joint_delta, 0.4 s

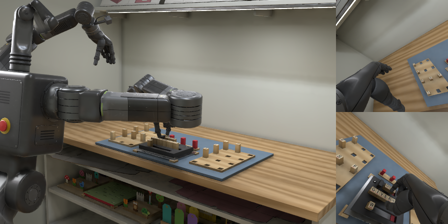R joints 97 72 -83 129 56 -83 72, 469 -299 89, 3 -1 -100, 97 -25 3, 16, tips 16 25 124, 15 69 126, 6 43 72, -10 41 64, -22 40 57. L joints 129 17 -77 85 82 -100 67, 514 17 345, 0 0 -100, -100 0 0, 96, tips 15 12 123, 21 -106 124, 4 -106 125, -13 -107 122, -28 -104 102. Torso joints 186. Base. Camera -835 -1013 466, 87 46 -19, 47 -88 2

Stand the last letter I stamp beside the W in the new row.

R491529502322546618314499t500499500i500500500m500500502r500500501l500500502 L501500501500501499499500 B500500500
